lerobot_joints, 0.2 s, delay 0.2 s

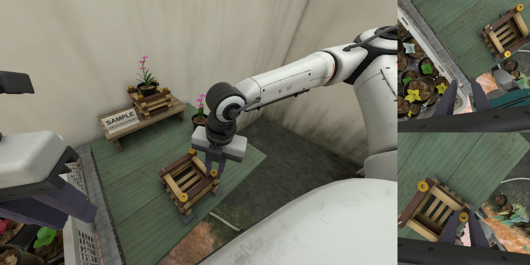R joints 114 51 -112 133 -81 77 126, 325 -185 914, 0 0 -100, -74 -67 0, 24. L joints 114 38 -82 125 119 -97 -104, 300 120 1049, 0 0 -100, -24 -97 -1, 35. Torso joints 330. Base. Camera 144 -37 1305, 65 -33 -68, -45 -89 0
{"right_j1.pos": 114.4, "right_j2.pos": 50.5, "right_j3.pos": -112.5, "right_j4.pos": 133.1, "right_j5.pos": -81.1, "right_j6.pos": 77.4, "right_j7.pos": 126.3, "right_grip.pos": 19, "left_j1.pos": 114.1, "left_j2.pos": 37.7, "left_j3.pos": -82.2, "left_j4.pos": 125.1, "left_j5.pos": 118.7, "left_j6.pos": -97.1, "left_j7.pos": -103.7, "left_grip.pos": 27, "t1.pos": 330.2, "forward.pos": 0.0, "left.pos": 0.0, "turn_left.pos": 0.0}

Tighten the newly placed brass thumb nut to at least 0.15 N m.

{"right_j1.pos": 115.4, "right_j2.pos": 50.1, "right_j3.pos": -113.5, "right_j4.pos": 133.0, "right_j5.pos": -80.7, "right_j6.pos": 76.8, "right_j7.pos": 157.0, "right_grip.pos": 30, "left_j1.pos": 114.1, "left_j2.pos": 37.7, "left_j3.pos": -82.1, "left_j4.pos": 125.1, "left_j5.pos": 118.7, "left_j6.pos": -97.1, "left_j7.pos": -103.7, "left_grip.pos": 27, "t1.pos": 330.2, "forward.pos": 0.0, "left.pos": 0.0, "turn_left.pos": 0.0}
